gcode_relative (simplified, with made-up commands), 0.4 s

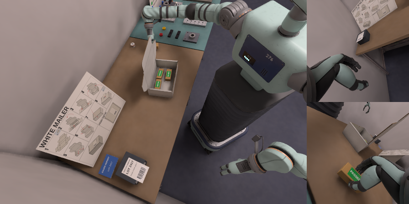R 321 -600 46, 2 3 -100, 48 88 4, 29, tips 13 18 104, 18 59 105, 3 59 106. L 409 293 162, 5 -1 -100, -98 17 -5, 37, tips 13 -14 104, 18 -64 105, 3 -64 105. Base. Camera 628 232 896, -11 -44 -89, -88 45 -12

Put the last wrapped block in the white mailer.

T1 G91 G1 X-13.1 Y17.5 Z74.7 A0.0 B0.0 C0.0 S13.7
T2 G91 G1 X0.0 Y0.0 Z0.0 A0.0 B0.0 C0.0 S37.8
